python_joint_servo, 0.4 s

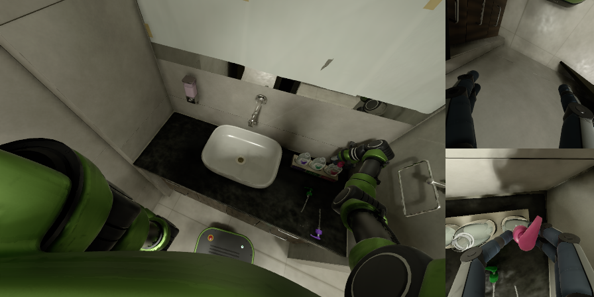R joints 31 38 48 30 -88 62, 643 -517 142, 17 -23 -96, -17 -96 20, 23, tips 0 -19 145, 12 21 146, -12 21 146. L joints 73 -3 103 -35 -106 -66, 134 592 122, 7 19 -98, -98 -19 -10, 126, tips 0 75 145, 12 -74 147, -12 -74 146. Torso joints 814. Base. Camera 100 16 955, 51 13 -85, 24 -97 0
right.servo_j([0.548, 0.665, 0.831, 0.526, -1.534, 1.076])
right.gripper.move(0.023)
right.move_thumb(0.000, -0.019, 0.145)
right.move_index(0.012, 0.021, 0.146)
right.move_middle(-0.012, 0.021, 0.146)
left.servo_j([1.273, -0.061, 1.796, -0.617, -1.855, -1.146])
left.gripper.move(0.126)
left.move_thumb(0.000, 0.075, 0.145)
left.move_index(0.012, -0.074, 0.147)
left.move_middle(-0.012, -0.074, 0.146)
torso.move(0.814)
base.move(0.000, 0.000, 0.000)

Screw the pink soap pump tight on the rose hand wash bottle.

right.servo_j([0.473, 0.599, 0.945, 0.335, -1.124, 2.005])
right.gripper.move(0.008)
right.move_thumb(0.000, -0.011, 0.142)
right.move_index(0.012, 0.016, 0.144)
right.move_middle(-0.012, 0.015, 0.145)
left.move_middle(-0.012, -0.075, 0.146)
